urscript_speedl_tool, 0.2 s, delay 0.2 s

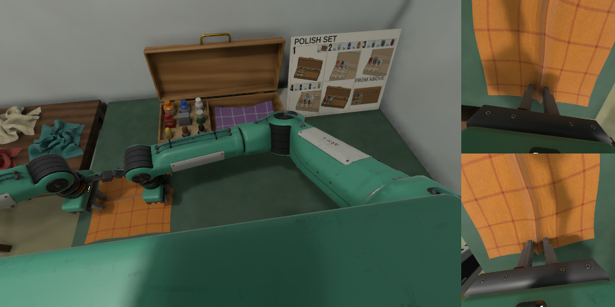R -213 621 229, 0 100 0, -9 0 100, 22. L -415 621 203, -1 100 0, 10 0 -99, 21. Base. Head -8 58. Camera 1415, 0 85 53, 100 0 0

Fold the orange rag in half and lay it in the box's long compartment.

speedl(in_tool([0.000, 0.000, -0.004, 0.00, 0.00, 0.00]), a=5) # right
rq_move(228) # right
speedl(in_tool([0.000, 0.000, 0.000, 0.00, 0.00, 0.00]), a=5) # left
rq_move(231) # left
set_base([0.000, 0.000, 0.00])
set_head([0.00, 0.00])
